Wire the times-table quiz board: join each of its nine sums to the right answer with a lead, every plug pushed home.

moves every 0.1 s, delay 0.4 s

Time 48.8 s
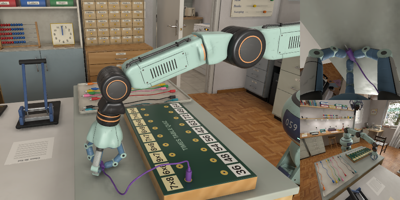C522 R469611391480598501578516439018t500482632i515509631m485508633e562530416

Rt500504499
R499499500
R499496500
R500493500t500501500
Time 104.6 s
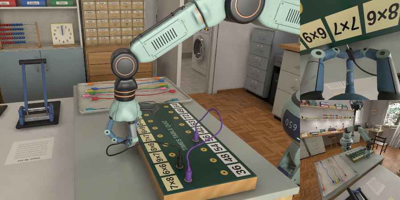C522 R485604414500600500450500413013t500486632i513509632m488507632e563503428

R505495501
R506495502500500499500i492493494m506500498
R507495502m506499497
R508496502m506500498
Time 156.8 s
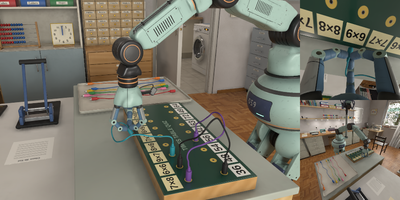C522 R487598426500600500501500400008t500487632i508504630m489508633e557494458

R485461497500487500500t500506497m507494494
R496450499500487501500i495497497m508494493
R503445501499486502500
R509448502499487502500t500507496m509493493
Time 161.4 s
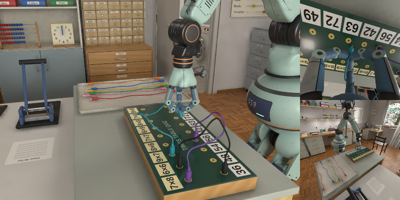C522 R528586436500600500500500400008t500487633i508504631m488507634e580459465

hold
hold
hold
hold
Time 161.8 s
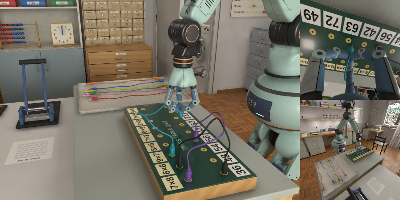C522 R528586436500600500500500400008t500487633i508504631m488507634e580459465

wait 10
R501504506
R501508511
R501510509
R500509504500500501500
R499505502
hold
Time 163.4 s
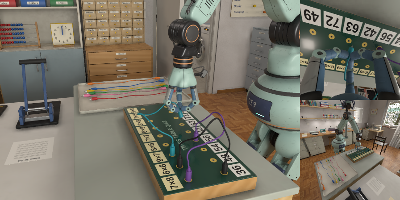C522 R528587437500600500500500400008t500488633i508504631m488507634e579459465

R500500500
hold
hold
hold
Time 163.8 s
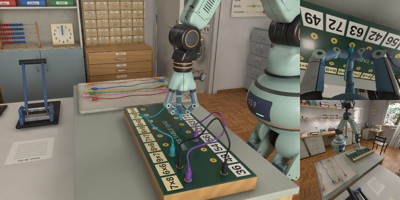C522 R529590439500600500500500400008t500488633i508504631m488507634e578460466

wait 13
R500502500
R500504500
R500504499
R500504499
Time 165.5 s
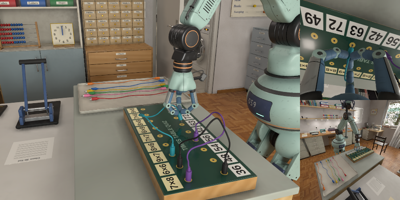C522 R529590439499600500500500400008t500488633i508504631m488507634e578460466

R500504500
R500503500
R503502499
R506501498
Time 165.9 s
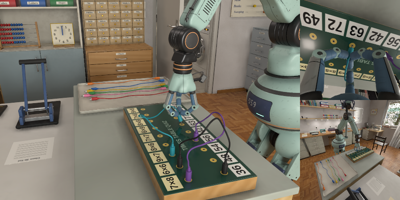C522 R528592439499600500500500400008t500488633i508504631m488507634e577460465

R508500497
R508501497
R505501498
hold
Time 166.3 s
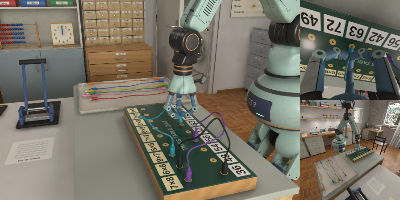C522 R529593439499600500500500400008t500488633i508504631m488507634e577461465

hold
R501504500t500509494i490495492m513492490
R501507500t500513491i485492487m518489485
R501509500t500514490i484491485m519489484
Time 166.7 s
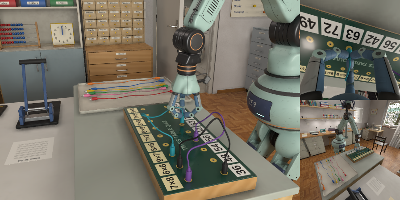C522 R531592438499600500500500400008t500488633i509504632m488507634e578460465

R501508500
R501510500i483491485m520488483
R501512500t500514490
R501514500t500515489i482490483m521487481
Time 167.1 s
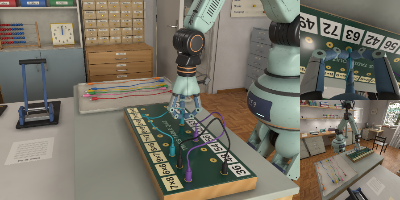C522 R531593438499600500500500400008t500488633i509505632m488507633e578461464

R501513499t500517488i481490482m522487480
Rt500518487i479489480m524486479
Rt500520486i477488478m525485477
R501507498
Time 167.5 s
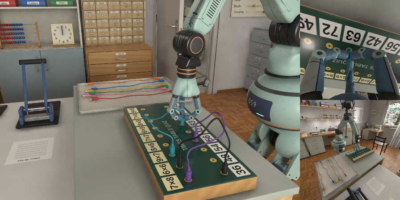C522 R531595438499600500500500400008t500487632i509504632m488507633e577461464

R501503498t500520485
R501501498i477488477m526485476
R501499499
R501499499t500519485i478488478m525486477
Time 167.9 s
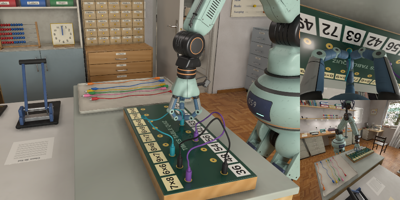C522 R531595438499600500500500400008t500487632i509504632m488507632e577462464

Rt500518486i479489479m524486478
Rt500517487i481490481m522487480
Rt500516488i482491483m521488482
Rt500515489i483491484m520489483
Rt500510492i489494489m514492488
R501499498t500499497i500501496m503498495
Rt500491500i509506499m494503499
R501499499t500490501i511507501m493505500
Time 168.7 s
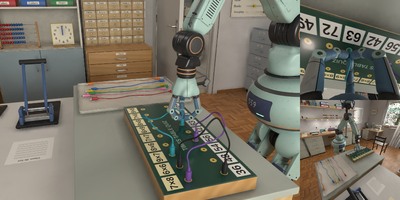C522 R531595438499600500500500400008t500488633i509504633m488507633e577461464

Rt500491501i510506503m491506501
Rt500497500m496503501
hold
hold
Rt500501500
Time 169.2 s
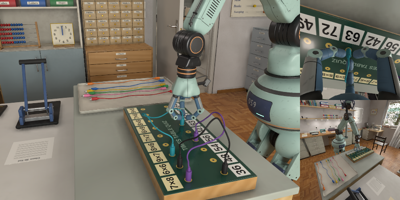C522 R532594438499600500500500400022t500479633i516509632m484509632e577461464

R500498500
R500492500
R500484500
R501473500
R500464501
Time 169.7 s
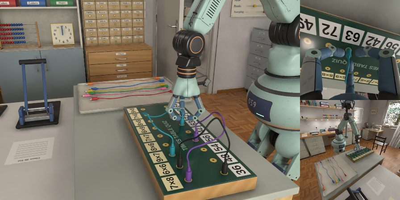C522 R532594438499600500500500400028t500478633i519511633m481511633e577461464

R500457503500499500500
R500454508500498499500
R501458524500496499500
R501466542500495500500
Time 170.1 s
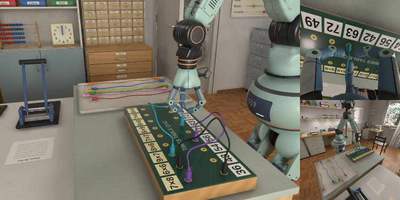C522 R532585438499600500500500400028t500478633i519511633m481511633e581457466

R501481557501495500500
R501494565501495499500
R501500568501495499500
R502501569501495500500
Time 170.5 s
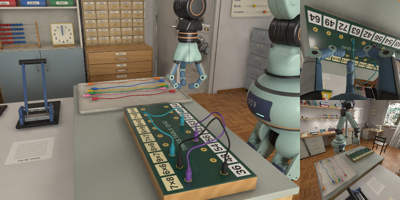C522 R532567445499600499505499400027t500479633i519511633m481511633e591448473

R502501569501496500500
R502501569501496500500
R501501569501495500500
R501502569501495499500
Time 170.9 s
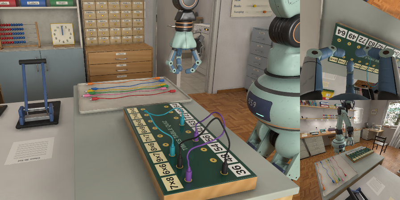C522 R532563474500600499512499401027t500479633i519511633m481511633e596443485

R501506569501495499500
R501512566502495500500
R501523557502496500500
R500533546
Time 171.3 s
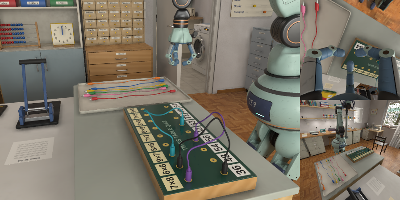C522 R532563504500600499519499402027t500479633i519511633m481511633e597442494

R500542534501499500500
R500547525
R500546518
R500542513
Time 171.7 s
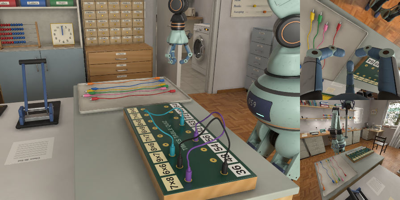C522 R533570530500600499525499403027t500479633i519511633m481511633e592445504

R500531508
R500520505
R500510503
hold
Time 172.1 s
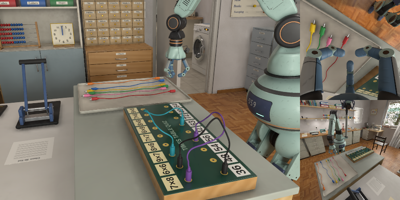C522 R533588539501600499526499403028t500479633i519511633m481511633e580456514

hold
hold
R498507500501499498500
R496514499501499496500
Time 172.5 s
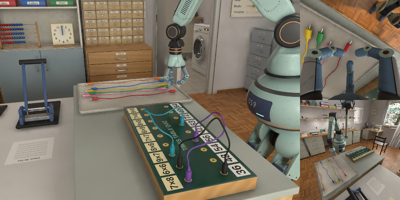C522 R533597542500600500526500403028t500479633i519511633m481511633e574461518

R495518499501499495500
R496518500501499495500
R498516500501499496500
R499514500501500498500
R499511500
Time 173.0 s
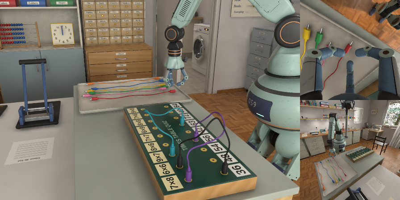C522 R532599542502600501527500404028t500479633i519511633m481511633e572464518

R500508500
R500504500
hold
hold
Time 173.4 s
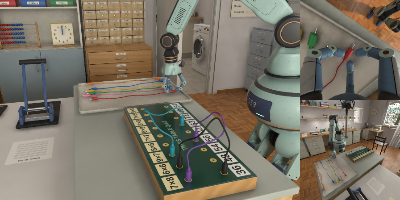C522 R531607542509600502527500404028t500479633i519511633m481511633e566471519

R502500500m499500502
R502500501
Rm499500502
R501500500
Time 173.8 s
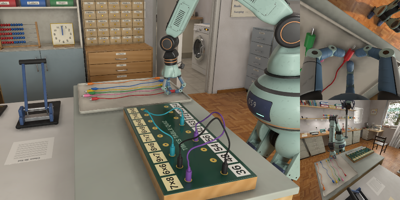C522 R531609542509600502527500404027t500479633i519511633m482511631e566472520

hold
hold
Rt500505500i495498500m504498501
Rm504498500
Rt500505500i495497500m505498500
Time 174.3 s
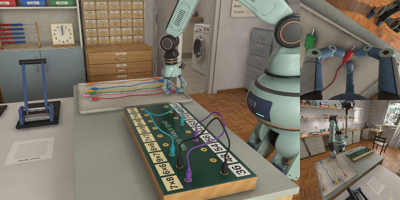C522 R531609542509600502527500404027t500479633i519511633m481510633e566471520

Rt500504500i496497500m505498500
Rt500499500i499499500m501500500
Rt500501498i497498497m502498498
Rm502498498
R500499501t500503498i497498498
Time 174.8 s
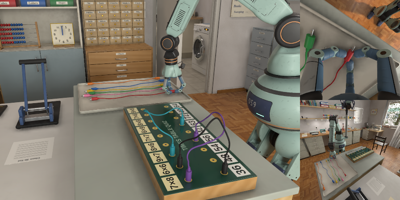C522 R531609542509600502527500404019t500483633i515509633m485509633e566471520

R500496500i499499500
R500493500
R500490500m501498499
R500485500500500502500m501497499
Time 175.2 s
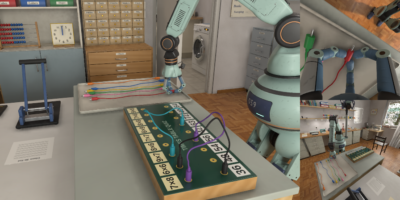C522 R531609542509600502527500404016t500483632i513508631m486508632e566472520

R501480500499500505500
R502479500498500506500
R501481500498500505500
R500488500499500503500
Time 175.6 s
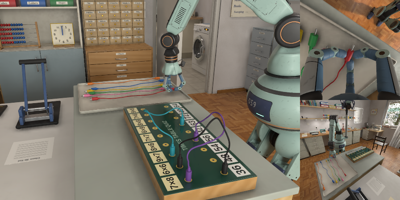C522 R531606542509600502527500404016t500483632i513508632m486508632e567470519

hold
R500500500
hold
hold
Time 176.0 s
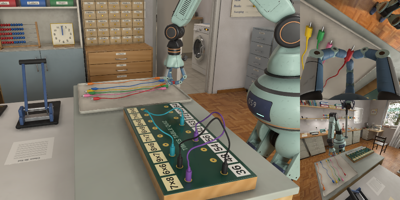C522 R531597542501600500527500404016t500483632i513508632m486508632e573462518

R495495498i500498500
R487489495
R478480490500501500500
R469472487500502500500
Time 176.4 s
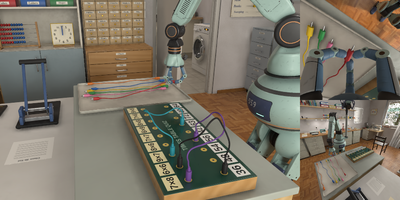C522 R531597542500600500527500404016t500483632i513508632m486508632e574461518

R459464483500502500500
R452458481500503500500
R449455479500503500500
R450455479500502501500
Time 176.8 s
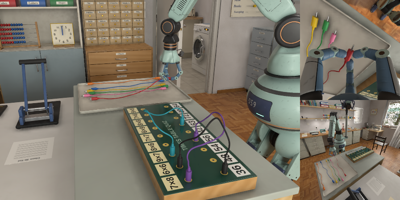C522 R524590539500600500526500404016t500483632i513508632m486508632e575460515

R449455479500502501500t500503499m502497499
R449455479499503500500t500504498i500498499
R448455479499503500500
R449456478500503501500t500503498
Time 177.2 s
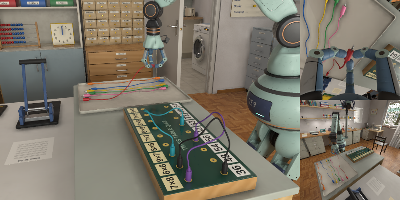C522 R504572530500600500523500403016t500483632i513508632m486508632e573460509

R454458472500503505500m502497498
R459460463500503509500
R471466452500503510500
R483475442499503509500
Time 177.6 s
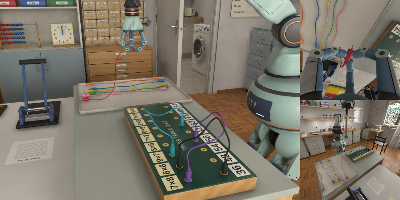C522 R481552521500600500519500402016t500483633i513508632m487508632e566467505

R495485437498503504500
R504492435498503500500i500499500m501498499
R509496435498502498500
R512498435498502498500
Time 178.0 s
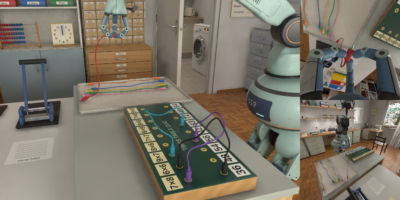C522 R466536502489599501514502401016t500483632i513507632m487507632e560474499

R513499434498502499500
R513498434498502500500
R513498435498502501500
R512498435497502502500
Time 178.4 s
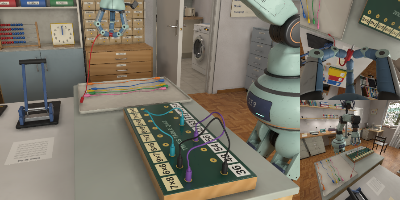C522 R468532474489599499510500401016t500483632i513508632m487508632e562472486

R512498434496502503500
R513498435496502504500
R513498435495502505500
R513500436494502505500
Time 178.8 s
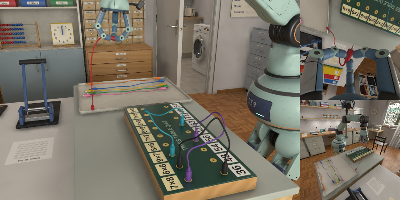C522 R474532445489599497507498400016t500483632i513508632m487508632e565471474

R513510440495502504500
R511523448496502502500
R507543468499501498500
R503558489502500494500
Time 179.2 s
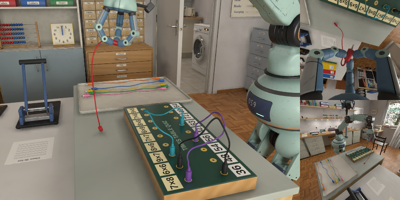C522 R480531416482598492504492400016t500483632i513508632m487508632e569471463

R501567499504500492500
R501567500505500491500
R502567500505500491500
R502566501504500493500
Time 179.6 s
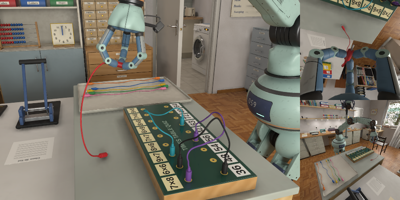C522 R485545398482598490501490401016t500483632i513508632m487508632e570476453

R502561501503500495500
R502556501503500496500
R501546500
R500537500
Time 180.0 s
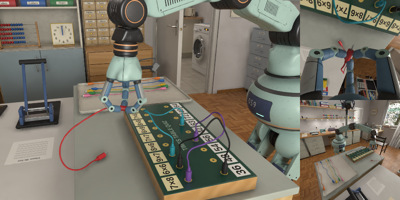C522 R486574398495600497500497400016t500483632i513508632m487508632e562495448

R500526500
R500520500499500501500
R500510500
hold
